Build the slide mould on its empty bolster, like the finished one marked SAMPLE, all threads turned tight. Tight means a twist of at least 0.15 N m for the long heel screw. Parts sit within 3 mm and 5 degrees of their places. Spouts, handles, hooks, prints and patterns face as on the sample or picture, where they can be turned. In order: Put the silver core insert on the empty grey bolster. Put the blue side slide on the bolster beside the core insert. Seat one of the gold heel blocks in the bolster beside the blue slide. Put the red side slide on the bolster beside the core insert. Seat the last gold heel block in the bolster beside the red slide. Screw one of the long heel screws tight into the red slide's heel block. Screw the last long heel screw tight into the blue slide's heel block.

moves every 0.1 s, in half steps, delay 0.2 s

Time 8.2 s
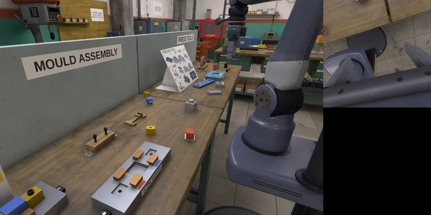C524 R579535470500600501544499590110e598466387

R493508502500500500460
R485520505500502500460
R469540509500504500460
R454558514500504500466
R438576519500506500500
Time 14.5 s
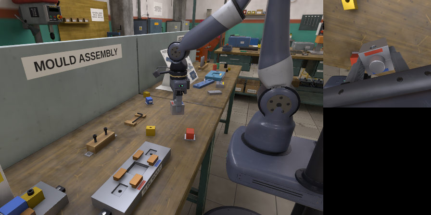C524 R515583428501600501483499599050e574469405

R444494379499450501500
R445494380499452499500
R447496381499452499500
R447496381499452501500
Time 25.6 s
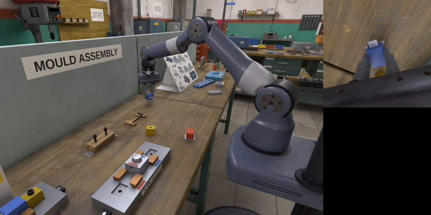C524 R483596503500600500406500465029e540507449

R501466496
R504442481500504500500
R506428459500508500500
R509430421500514500500
R511448389500520500500
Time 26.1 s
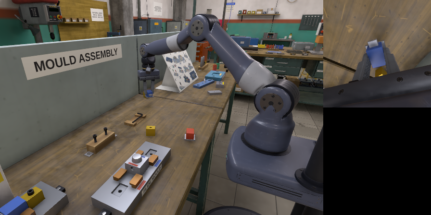C524 R483590502500600500406500466029e542503447

R512470374500524500500
R513486369499526499500
R513494369499524499500
R513496367500524500500
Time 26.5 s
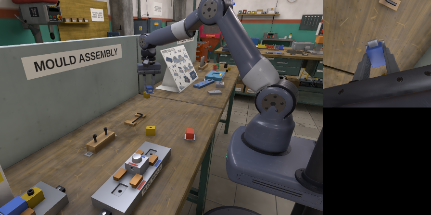C524 R485579481499600500402500479029e548488433

R515498371500524500500
R515498371499524499500
R513498369499526499500
R512496371499526501500
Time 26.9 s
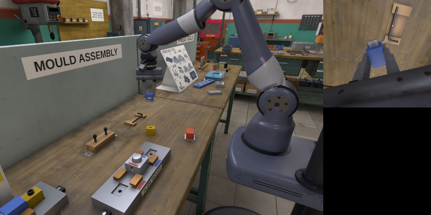C524 R487579453500600501400500497029e553479418

R513498369499524501500
R512498371499524499500
R512498371499524499500
R512498371500524500500
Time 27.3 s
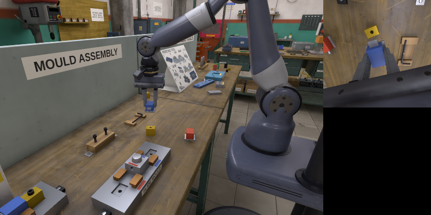C524 R489579424499600500401499516029e559474406

R512500377500524500500
R509502385499522501500
R509514412497516500500
R505528439499512499500
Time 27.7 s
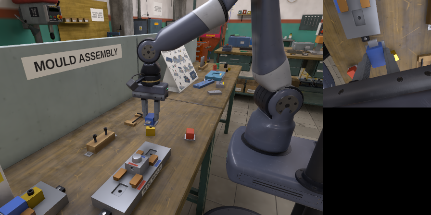C524 R491579396500600501406500534029e561472396

R502538466500508500500
R502542483
R503532494
R501522499
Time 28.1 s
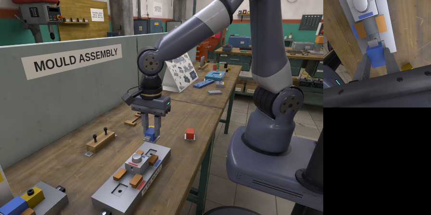C524 R492585381500600501410500543029e559474391

hold
hold
hold
hold
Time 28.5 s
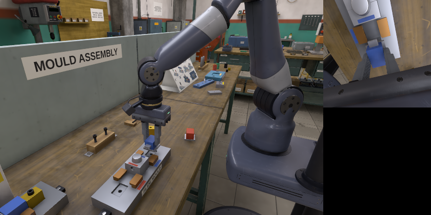C524 R492590380500600500410500543029e555475390

R500498503
R502498504
hold
hold
hold
